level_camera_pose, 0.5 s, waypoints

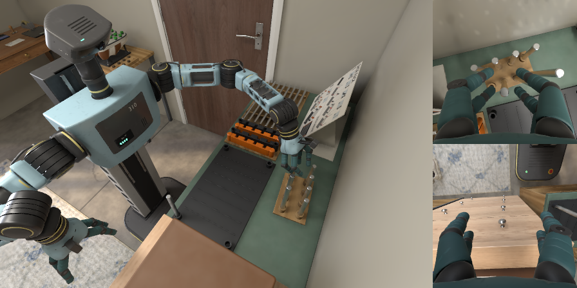R -376 580 167, 0 100 0, 55 0 83, 112, tips 19 -66 131, 19 66 131, -19 66 131, -19 -66 131. L 245 655 450, 32 89 -32, -70 0 -71, 35, tips 19 26 131, 19 -25 131, -19 -25 131, -19 25 131. Base. Camera 835, -6 75 66, 100 7 0
R406645292500600500555500583112t500500500i500500500m500500500r500500500 L561664362532589468430500429035t500500500i500500500m500500500r500500500 B500500500

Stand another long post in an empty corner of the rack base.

L561664362532589468430500429029t500497500i500503500m500526492r500474492
